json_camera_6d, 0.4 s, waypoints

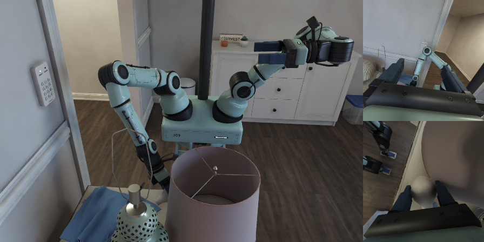R -48 298 1118, 40 86 32, 40 15 -91, 59. L 237 -206 814, -99 -1 13, 11 -55 83, 94. Camera 1511, 1 -87 -50
{"right": {"position": [-0.048, 0.298, 1.118], "rotation": [0.826, -0.487, 0.283, 0.398, 0.147, -0.906], "gripper": 0.059}, "left": {"position": [0.237, -0.206, 0.814], "rotation": [-0.064, -0.837, -0.544, 0.108, -0.548, 0.830], "gripper": 0.094}}

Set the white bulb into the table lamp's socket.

{"right": {"position": [-0.051, 0.291, 1.115], "rotation": [0.826, -0.487, 0.283, 0.398, 0.148, -0.906], "gripper": 0.053}, "left": {"position": [0.237, -0.206, 0.814], "rotation": [-0.064, -0.837, -0.544, 0.109, -0.548, 0.830], "gripper": 0.094}}
